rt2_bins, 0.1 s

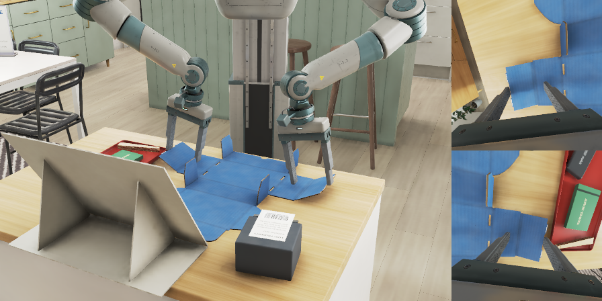R 456 -180 38, -7 -19 -98, -34 -92 20, 91. L 597 205 38, 7 19 -98, -34 -92 -20, 91. Base. Camera 1872 182 674, -90 -15 -40, -15 99 -2

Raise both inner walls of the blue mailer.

0 126 124 126 139 124 128 76 130 132 126 116 132 128 75 128 128 128
